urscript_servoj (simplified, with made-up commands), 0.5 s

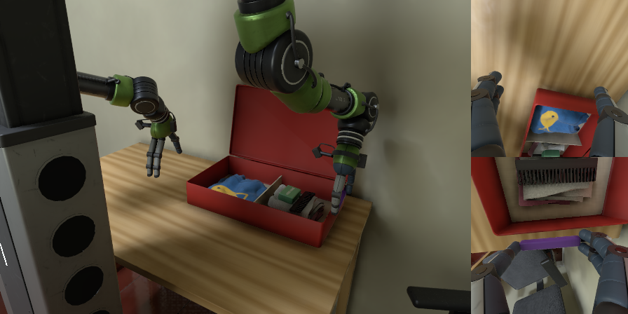R joints 11 14 61 -12 -107 -20, 466 -312 105, 8 2 -100, 98 15 8, 90, tips 0 -54 145, 12 53 146, -12 53 146. L joints -23 -29 103 -40 -45 -116, 318 180 122, 7 1 -100, 94 32 7, 126, tips 0 80 143, 12 -79 143, -12 -80 143. Torso joints 838. Base. Camera -294 -544 527, 74 56 -39, 61 -79 2
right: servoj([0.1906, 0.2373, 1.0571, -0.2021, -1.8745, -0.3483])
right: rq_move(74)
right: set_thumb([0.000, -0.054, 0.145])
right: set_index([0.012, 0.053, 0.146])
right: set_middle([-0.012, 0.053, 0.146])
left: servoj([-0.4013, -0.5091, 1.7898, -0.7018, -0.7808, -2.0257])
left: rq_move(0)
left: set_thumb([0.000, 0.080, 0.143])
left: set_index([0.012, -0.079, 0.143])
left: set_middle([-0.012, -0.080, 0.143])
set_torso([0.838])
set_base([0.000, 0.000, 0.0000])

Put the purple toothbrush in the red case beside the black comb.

right: servoj([0.1088, 0.2083, 1.1018, -0.1439, -1.8954, -0.2542])
right: rq_move(103)
right: set_thumb([0.000, -0.046, 0.146])
right: set_index([0.012, 0.048, 0.147])
right: set_middle([-0.012, 0.047, 0.147])
left: rq_move(1)
left: set_thumb([0.000, 0.081, 0.142])
left: set_index([0.012, -0.080, 0.144])
set_base([0.000, 0.000, -0.0001])
